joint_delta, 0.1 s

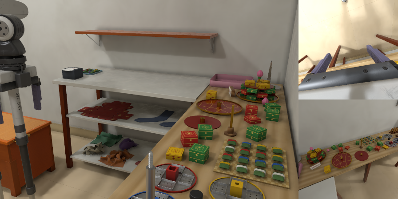R joints 86 108 -71 111 -65 100 -149, 615 -181 224, 0 0 -100, 0 100 0, 110. Torso joints 563. Base. Camera 1249 -626 479, -44 85 -30, 89 46 1

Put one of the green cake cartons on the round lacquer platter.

R498500499500500500501500 B504504501
